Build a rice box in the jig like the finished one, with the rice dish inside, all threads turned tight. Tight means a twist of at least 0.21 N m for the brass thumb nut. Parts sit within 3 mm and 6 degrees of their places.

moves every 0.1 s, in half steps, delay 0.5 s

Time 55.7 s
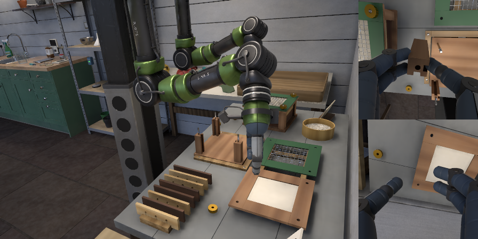C524 R536591383500600500522500598042t500469646i512529647m488529647e473559450 L565587495512599503443510419018t500517644i512482646m488482646e504559557

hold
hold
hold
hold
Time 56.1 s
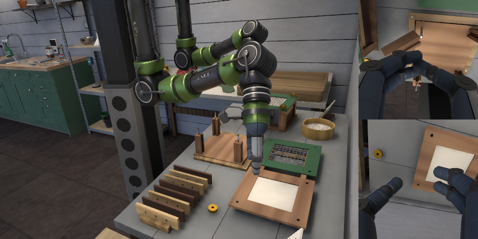C524 R536591383500600500522500598042t500469646i512529647m488529647e473559450 L559590492502600504447505416000t500503639i512496641m488495641e504559557

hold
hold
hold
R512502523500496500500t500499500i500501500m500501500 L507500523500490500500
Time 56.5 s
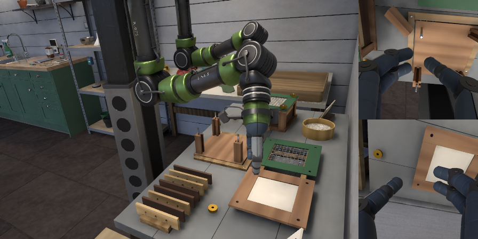C524 R536591383500600500522500598042t500469646i512529647m488529647e473559450 L559590492502600504446504416016t500517645i512484646m488484646e504559557

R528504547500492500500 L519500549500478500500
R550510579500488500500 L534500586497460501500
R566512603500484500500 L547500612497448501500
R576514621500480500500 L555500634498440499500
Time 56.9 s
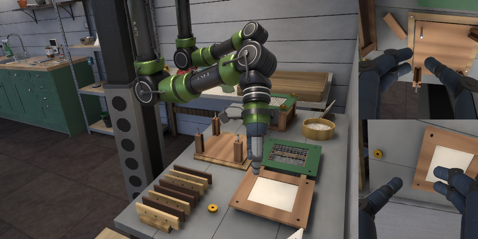C524 R536591383500600500522500598042t500469646i512529647m488529647e473559450 L559590492502600504446504416017t500517646i512484646m488484646e504559557

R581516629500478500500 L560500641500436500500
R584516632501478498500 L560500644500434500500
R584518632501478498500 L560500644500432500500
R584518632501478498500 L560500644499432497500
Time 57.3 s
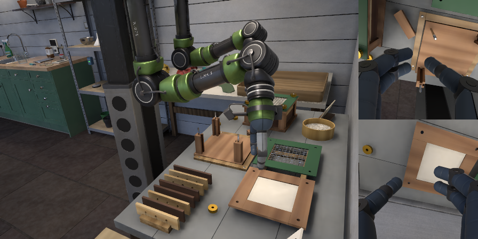C524 R544593393500600500516500599044t500469646i512530647m488529647e473559450 L565590503501600503463503407017t500517646i512484646m488483646e499558559

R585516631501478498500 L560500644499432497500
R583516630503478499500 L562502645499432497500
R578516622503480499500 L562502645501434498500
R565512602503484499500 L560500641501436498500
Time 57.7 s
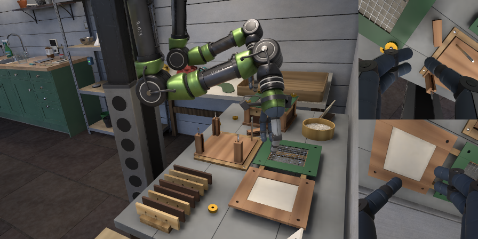C524 R558596415500600499503501600044t500469646i512530647m488529647e476559449 L575591527499600502501502400017t500517646i512484646m488483646e494558557

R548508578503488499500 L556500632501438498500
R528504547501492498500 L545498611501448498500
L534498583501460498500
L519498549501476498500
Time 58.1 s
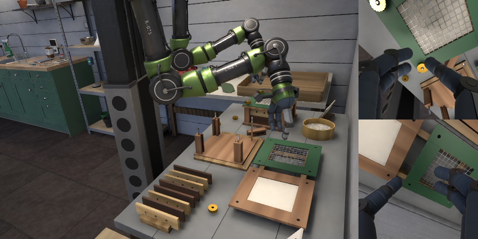C524 R572599437500600499491501600044t500469646i512530647m488529647e486558450 L586591551499600500540500408017t500517646i512484646m488483646e497558554

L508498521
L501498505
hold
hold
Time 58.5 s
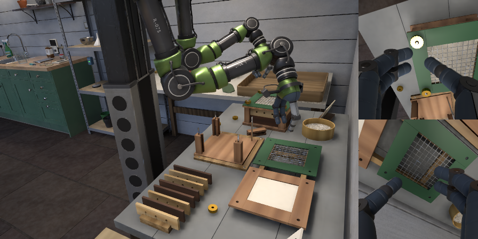C524 R579600447500600499485501599044t500469646i512530647m488529647e492557452 L594591570500600499564500424017t500517646i512484646m488483646e504559554

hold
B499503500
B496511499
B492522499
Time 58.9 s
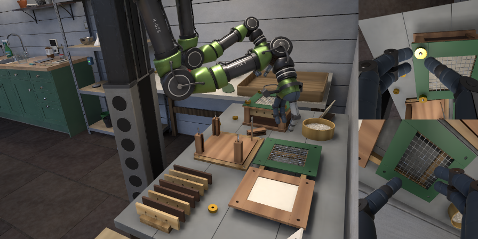C524 R579600447500600499485501599044t500469646i512530647m488529647e492557452 L596591574500600499570499429017t500517646i512484646m488483646e507559555

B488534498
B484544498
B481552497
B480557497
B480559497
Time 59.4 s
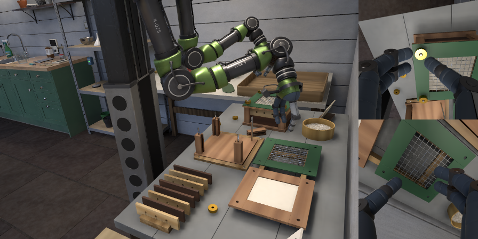C524 R579600449500600500485500599044t500469646i512530647m488529647e491557457 L596591576500600500570500428017t500517646i512484646m488483646e506559560

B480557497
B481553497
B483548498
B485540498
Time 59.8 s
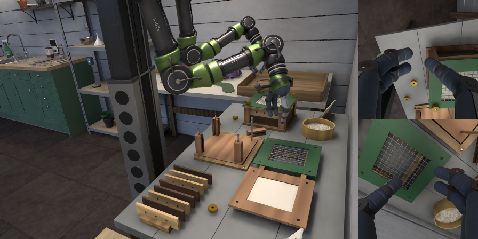C524 R578600470500600499486501599044t500469646i512530647m488529647e490557479 L596591597500600500569500428017t500517646i512484646m488483646e506559582

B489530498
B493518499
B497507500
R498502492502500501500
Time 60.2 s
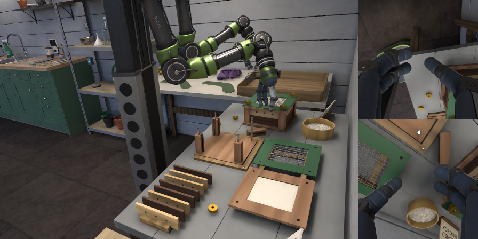C524 R577600495500600499486501599044t500469646i512530647m488529647e489557504 L596591622500600499569499427017t500517646i512484646m488483646e506559607

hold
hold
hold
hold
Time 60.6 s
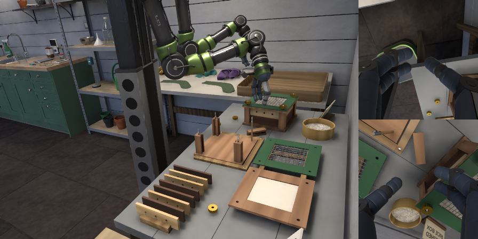C524 R576600508500600499487501599044t500469646i512530647m488529647e488557513 L595591634500600499568499427017t500517646i512484646m488483646e505559616

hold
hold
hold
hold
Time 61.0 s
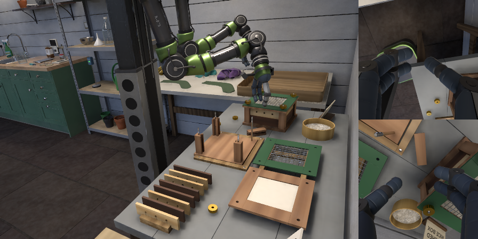C524 R576600505500600500487500599044t500469646i512530647m488529647e489557513 L595591631500600500568500427017t500517646i512484646m488483646e505559616

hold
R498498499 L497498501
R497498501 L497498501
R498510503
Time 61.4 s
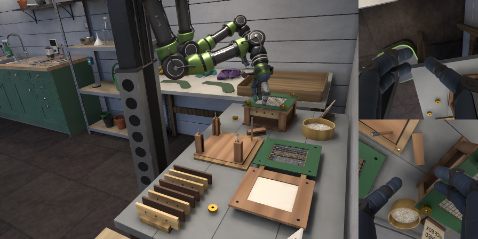C524 R576600507500600499487501599044t500469646i512530647m488529647e489557513 L595591633500600499568499427017t500517646i512484646m488483646e505559616

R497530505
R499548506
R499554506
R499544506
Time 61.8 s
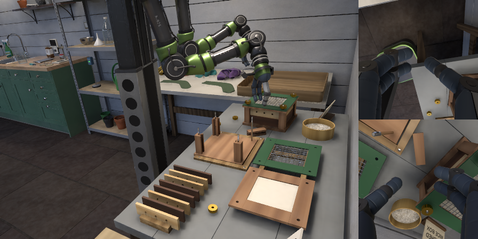C524 R576600506500600500487500599044t500469646i512530647m488529647e489557513 L595591632500600500568500427017t500517646i512484646m488483646e505559616

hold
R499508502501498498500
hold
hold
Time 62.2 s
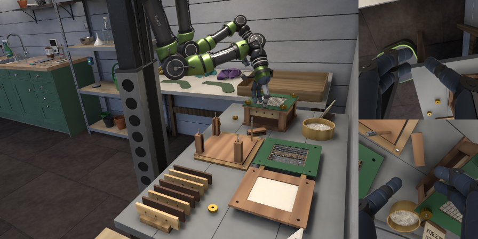C524 R576605507500600500487500599044t500469646i512530647m488529647e488557513 L595591632500600500568500427017t500517646i512484646m488483646e505559616

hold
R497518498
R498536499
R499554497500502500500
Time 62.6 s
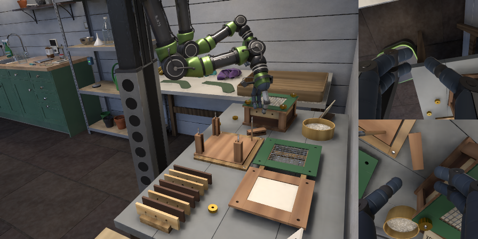C524 R576610508500600500486500599044t500469646i512530647m488529647e488557513 L595591632500600500568500427017t500517646i512484646m488483646e505559616

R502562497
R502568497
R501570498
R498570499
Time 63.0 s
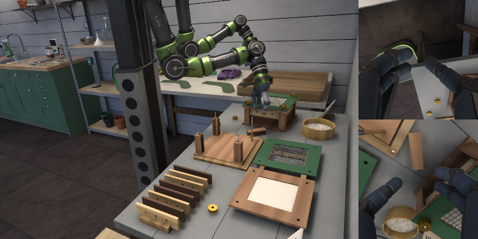C524 R576612508500600500486500599044t500469646i512530647m488529647e488557513 L595591632500600500568500427017t500517646i512484646m488483646e505559616

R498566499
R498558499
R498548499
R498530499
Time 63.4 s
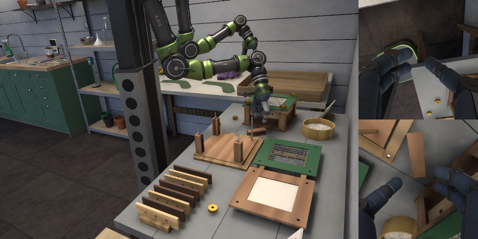C524 R577624508500600500487500599044t500469646i512530647m488529647e489557513 L595591632500600500568500427017t500517646i512484646m488483646e505559616

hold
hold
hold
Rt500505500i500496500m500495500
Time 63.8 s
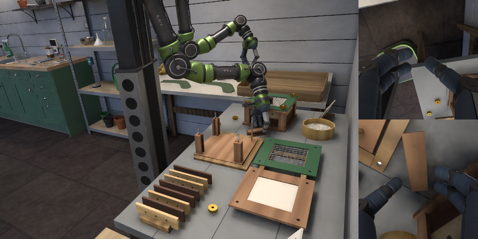C524 R577634507500600500487500599044t500469646i512530647m488529647e492556514 L595591632500600500568500427017t500517646i512484646m488483646e505559616

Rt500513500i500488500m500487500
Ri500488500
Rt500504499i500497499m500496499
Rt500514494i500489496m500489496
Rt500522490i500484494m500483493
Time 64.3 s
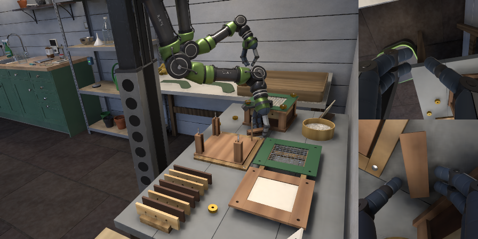C524 R577636507500600500487500599044t500469646i512530647m488529647e492556514 L595591632500600500568500427017t500517646i512484646m488483646e505559616

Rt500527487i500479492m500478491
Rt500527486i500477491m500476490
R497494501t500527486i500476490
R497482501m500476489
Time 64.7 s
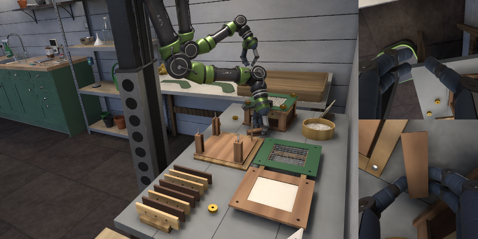C524 R577636507500600500487500599024t500479645i512520646m488519647e492556514 L595591632500600500568500427017t500517646i512484646m488483646e505559616

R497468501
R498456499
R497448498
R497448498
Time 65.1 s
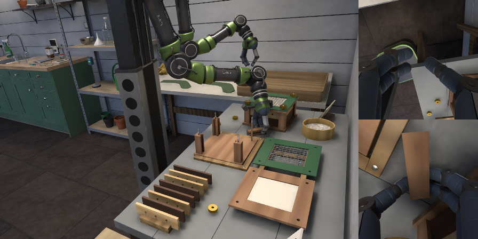C524 R577636507500600500487500599018t500483643i512519646m488518646e492556514 L595591632500600500568500427017t500517646i512484646m488483646e505559616

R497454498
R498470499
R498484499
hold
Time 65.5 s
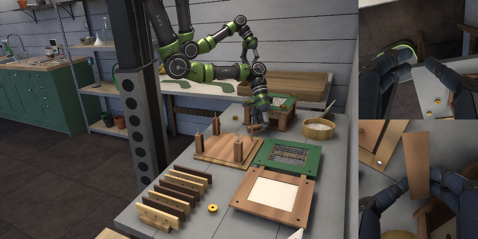C524 R577630508500600500487500599018t500483643i512519646m488518646e490556514 L595591632500600500568500427017t500517646i512484646m488483646e505559616

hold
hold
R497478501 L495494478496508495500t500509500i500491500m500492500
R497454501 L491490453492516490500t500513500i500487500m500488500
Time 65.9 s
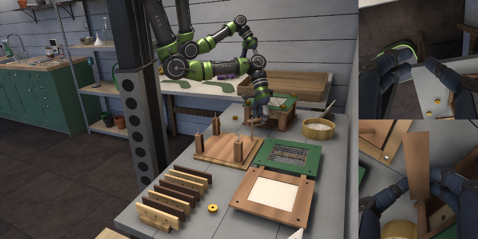C524 R577624507500600500487500599018t500483643i512519646m488518646e489557513 L595591632500600500568500427017t500517646i512484646m488483646e505559616

R499420502500498500500 L488482420486530485500m500489500
R497396501501494498500 L484478395479538480500
R498376503502484492500 L482474375474546477500
R497370505504474486500 L481472365471550478500
R497376510505462480500 L481472362467552480500
